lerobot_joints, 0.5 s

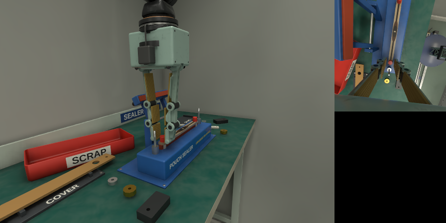R joints -5 39 124 0 17 -84, 651 57 100, 0 0 -100, -100 0 0, 31. Torso joints 166. Camera 404 424 257, 52 -82 -23, -85 -53 -3
{"j1.pos": -5.3, "j2.pos": 38.6, "j3.pos": 124.1, "j4.pos": -0.3, "j5.pos": 17.4, "j6.pos": -84.4, "grip.pos": 17, "t1.pos": 165.7}

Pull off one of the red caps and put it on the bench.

{"j1.pos": -5.3, "j2.pos": 38.6, "j3.pos": 124.1, "j4.pos": -0.3, "j5.pos": 17.4, "j6.pos": -84.4, "grip.pos": 0, "t1.pos": 165.7}
